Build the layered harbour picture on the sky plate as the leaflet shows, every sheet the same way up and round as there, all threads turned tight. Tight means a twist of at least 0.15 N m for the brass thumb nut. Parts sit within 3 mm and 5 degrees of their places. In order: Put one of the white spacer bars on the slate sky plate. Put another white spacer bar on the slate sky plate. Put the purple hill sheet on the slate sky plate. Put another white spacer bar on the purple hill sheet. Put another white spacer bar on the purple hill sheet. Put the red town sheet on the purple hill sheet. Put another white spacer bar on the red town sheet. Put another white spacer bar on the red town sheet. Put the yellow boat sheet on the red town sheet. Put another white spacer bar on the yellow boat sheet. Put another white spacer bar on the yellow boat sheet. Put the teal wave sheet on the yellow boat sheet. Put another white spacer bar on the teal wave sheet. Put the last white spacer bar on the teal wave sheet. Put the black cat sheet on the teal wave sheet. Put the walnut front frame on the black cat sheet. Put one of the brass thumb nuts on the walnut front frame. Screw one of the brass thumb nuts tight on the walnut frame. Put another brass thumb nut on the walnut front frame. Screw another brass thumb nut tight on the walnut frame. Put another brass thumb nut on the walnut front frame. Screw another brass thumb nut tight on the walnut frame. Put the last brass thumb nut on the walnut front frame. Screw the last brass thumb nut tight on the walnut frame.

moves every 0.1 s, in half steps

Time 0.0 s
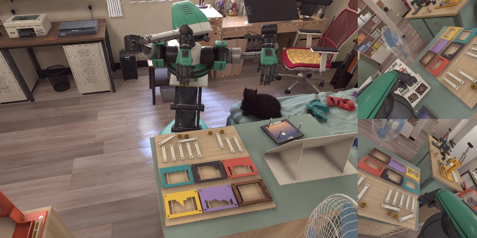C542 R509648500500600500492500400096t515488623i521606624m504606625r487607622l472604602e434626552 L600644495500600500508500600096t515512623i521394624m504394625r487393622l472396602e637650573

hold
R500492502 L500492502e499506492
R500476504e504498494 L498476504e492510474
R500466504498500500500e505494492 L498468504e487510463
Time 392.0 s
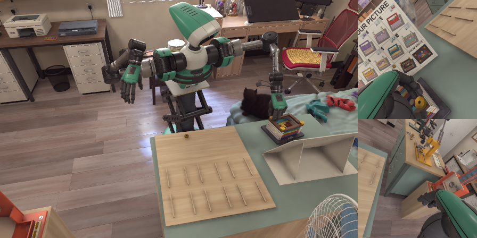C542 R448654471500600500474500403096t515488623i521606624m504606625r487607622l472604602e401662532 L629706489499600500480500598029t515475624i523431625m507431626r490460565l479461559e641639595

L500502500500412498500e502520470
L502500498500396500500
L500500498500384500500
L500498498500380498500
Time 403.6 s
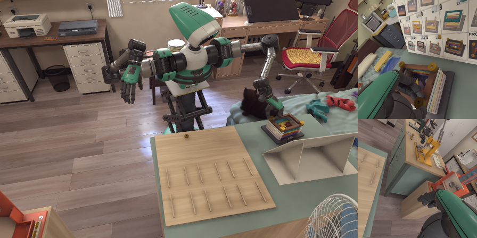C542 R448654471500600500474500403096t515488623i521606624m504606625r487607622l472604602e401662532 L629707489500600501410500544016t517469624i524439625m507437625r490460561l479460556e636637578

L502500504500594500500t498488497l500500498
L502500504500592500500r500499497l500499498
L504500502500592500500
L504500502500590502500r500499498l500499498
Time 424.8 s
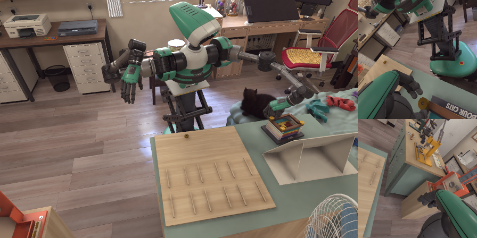C542 R448654471500600500474500403096t515488623i521606624m504606625r487607622l472604602e401661532 L629704489500600500595500470029t515475624i523431625m506431625r490460563l479461558e627653555

L437468492500492500500r500500502l500500502
L405478489500490500500r500500502
L385490486500488500500e507488510
L375498485500486502500e500486500
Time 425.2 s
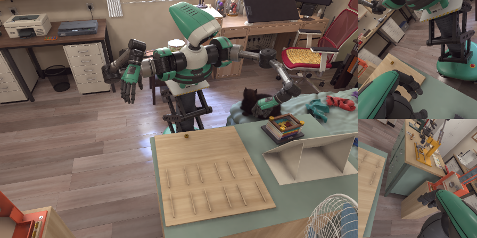C542 R448654471500600500474500403096t515488623i521606624m504606625r487607622l472604602e401661532 L612700486501600500597499476029t515475624i523431625m506431625r490460565l479461559e629650558

L372498483500484502500
L372496483500484502500
L371498485498484502500
L373504485498486502500e478492476
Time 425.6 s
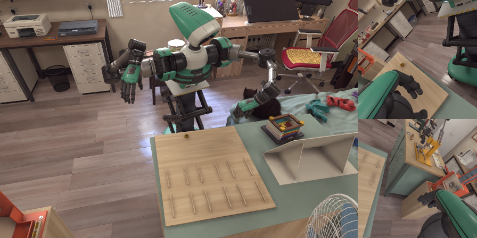C542 R448654471500600500474500403096t515488623i521606624m504606625r487607622l472604602e401661532 L585700483500600500599500487029t515475624i523431625m506431625r490460566l479461559e627649556

L372508483498486500500e470488468
L372514483500486500500e463492465
L374522483500484502500e459498461
L376528483498484502500e455500459
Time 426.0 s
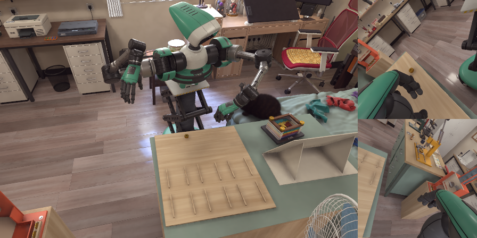C542 R448654471500600500474500403096t515488623i521606624m504606625r487607622l472604602e401661532 L556703478500600501600500499029t515475624i523431625m506431625r490460566l479461559e619647548

L376532483498486500500e449502460
L376534483498486500500e441504456
L376532483498486500500e433504457
L376534483498486500500e427506459
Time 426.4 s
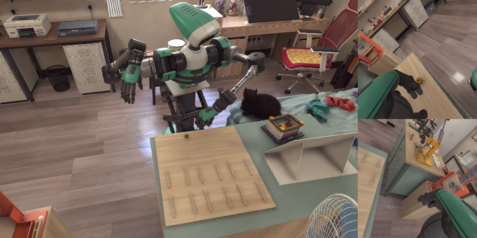C542 R448654471500600500474500403096t515488623i521606624m504606625r487607622l472604602e401661532 L533709475501600501600499507029t515475624i523431625m506431625r490460566l479461559e607647539

L380532483498486502500e421506462
L397534485498488500500e430516469
L419532488498490500500e446530478
L451532491e471538488
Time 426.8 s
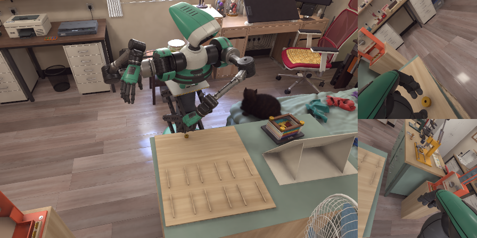C542 R447654471500600500474500403096t515488623i521606624m504606625r487607622l472604602e401661532 L510716472500600501599500516029t515475624i523431625m506431625r490460566l479461559e592651532

L480526495498496502500e492536495
L494518498e502524500
hold
L500500500
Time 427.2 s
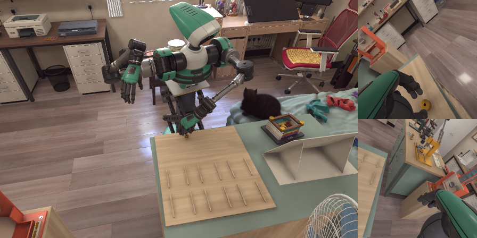C542 R448654471500600500474500403096t515488623i521606624m504606625r487607622l472604602e401661532 L509719472500600500598500517029t515475624i523431625m506431625r490460566l479461559e591656531

hold
hold
hold
L500506500498504500500
L500512500498506500500e498522498
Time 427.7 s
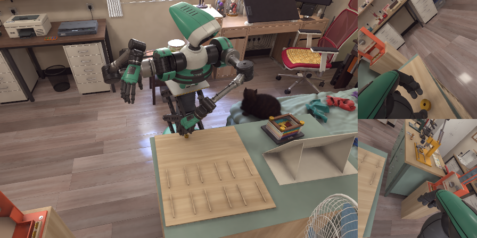C542 R448654471500600500474500403096t515488623i521606624m504606625r487607622l472604602e401661532 L509720472500600500599500516029t515475624i523431625m506431625r490460566l479461559e591656531

L500518500500506500500e498528498
L502520500500504500500e498526498
L502520500e500524500
L500512500e498520500
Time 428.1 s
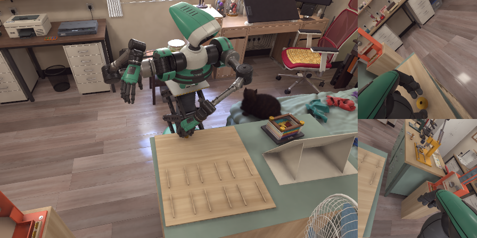C542 R448654471500600500474500403096t515488623i521606624m504606625r487607622l472604602e401661532 L509724472500600500599500513029t515475624i523431625m506431625r490460566l479461559e591662531

hold
L500502500
hold
L500500500
Lt500499500i500502500m500502500
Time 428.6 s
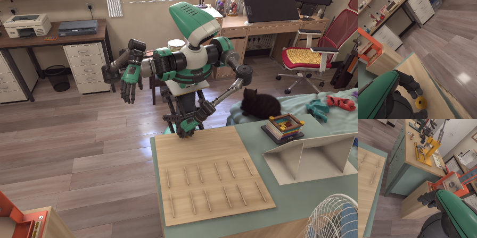C542 R448654471500600500474500403096t515488623i521606624m504606625r487607622l472604602e401661532 L509725472500600500599500513029t515475624i523431625m506431625r490460566l479461559e591663531

Lt500497500i500504500m500504500
Lm500504500
Lt500497500i500504500m500504500
Lt500497500i500504500m500504500
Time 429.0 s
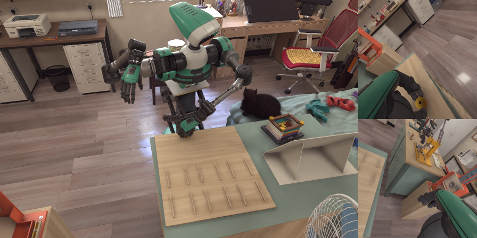C542 R448654471500600500474500403096t515488623i521606624m504606625r487607622l472604602e401661532 L509725472500600500599500513022t515472624i523435625m506435625r490460566l479461559e591663531

Li500504500m500504500
Lt499500500i500500499m499500500
Lt500495499i500501499m500501499r500500499l500499499
Lt501490498i499503499m500503499r500500497l501500498
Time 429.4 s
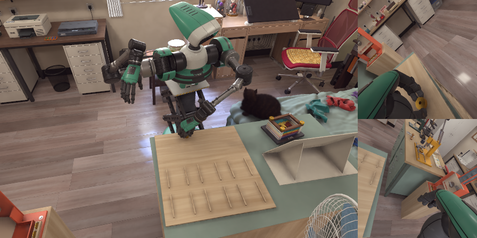C542 R448654471500600500474500403096t515488623i521606624m504606625r487607622l472604602e401661532 L509725472500600500599500513020t515472624i524437625m506437625r490460565l479461559e591663531

Lt501490497i499504499m500504498l501499497
Lt501490498i499506499m500506498r500500497
Lr500500497l501500498
Lr500500497l500500498
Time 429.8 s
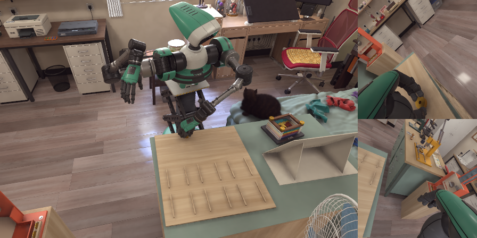C542 R448654471500600500474500403096t515488623i521606624m504606625r487607622l472604602e401661532 L509725472500600500599500513018t515470624i523437625m506438625r490460562l479460556e591663531

Lt501492498m500504499r500500497l500500498
Lt500494498i500504499m500503499r500500497l500500498
L500498500l500499498
L500486502r500499498e502502500
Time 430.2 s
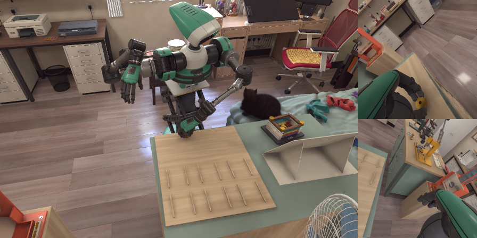C542 R448654471500600500474500403096t515488623i521606624m504606625r487607622l472604602e401661532 L509725472500600500599500513018t515471624i524437625m507438625r491460558l479460553e591663531

L506470502500496500500t501493498l500499499e512500503
L527452506500480500500e541478511
L555440510500460500500i499503499r499499499l500499499
L589446516500436498500
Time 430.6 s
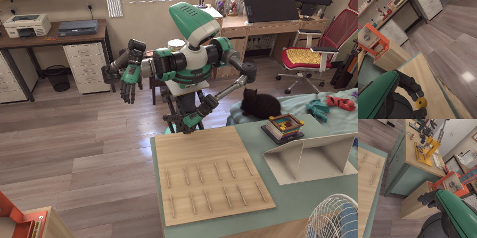C542 R447654471500600500474500403096t515488623i521606624m504606625r487607622l472604602e401661532 L514716473500600500596500527018t516471624i524437625m507438625r490459557l479459552e599658534

L616458522500416500500t501491498i499504499m499504499r499499499
L626468525500406502500t501490498i499505499r500499499e592398580
L628470527500402502500m499505498
L626470525502402500500t501489497i499507498
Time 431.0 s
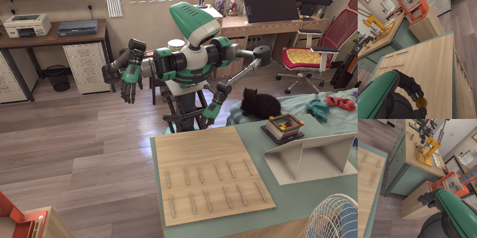C542 R448654471500600500474500403096t515488623i521606624m504606625r487607622l472604602e401661532 L540708478500600499561501579017t516470624i524437626m506438625r490458556l478458551e618639549

L626470523502402500500m500506498
L628470523500402500500e535462564
L630470523500402498500e524464556
L630472523502402498500e517474545
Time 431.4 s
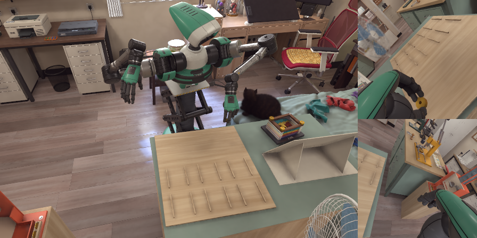C542 R448654471500600500474500403096t515488623i521606624m504606625r487607622l472604602e401661532 L566702483499600499496501600017t516470624i524438625m506439625r490457556l478458551e626630564

L628474523502402498500e513482535
L628482525502402498500e508486527
L630488525502402498500e505492518
L630492523502402498500e505498510
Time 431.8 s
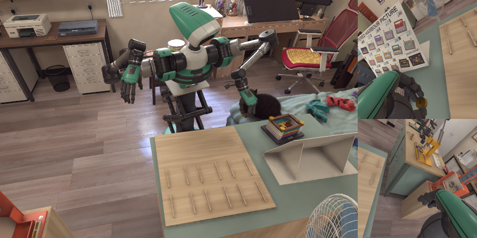C542 R448654471500600500474500403096t515488623i521606624m504606625r487607622l472604602e401661532 L592698488499600499433500574017t516470624i524438625m506439625r490457556l478458551e629627571

L630496523502402498500e500498502
L628500525502402498500e500504496
L628500523502402500500e501510492
L628502523504402500500e501514488
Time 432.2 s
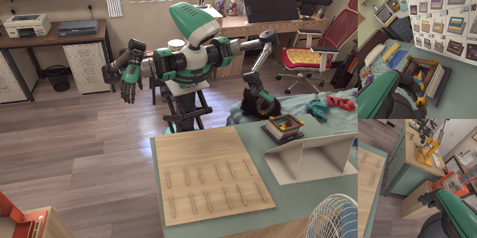C542 R448654471500600500474500403096t515488623i521606624m504606625r487607622l472604602e401661532 L619698493499600498401500514017t516470624i524438625m506439625r490457556l478458551e630628572

L630502525504402500500e499516482
L628502525502402500500e496520474
L626500523502404500500
L614502522502412500500
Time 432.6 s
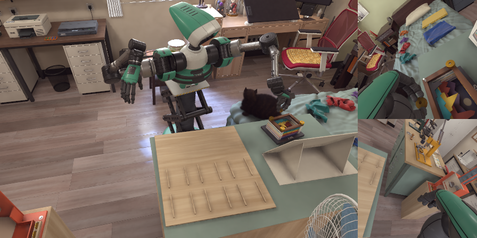C542 R448654471500600500474500403096t515488623i521606624m504606625r487607622l472604602e401661532 L646698498499600499415499447017t516470624i524438625m506439625r490457556l478458551e630633568

L598504519502424500500
L563512511500450498500
L530520506500476498500
L508514501500492498500
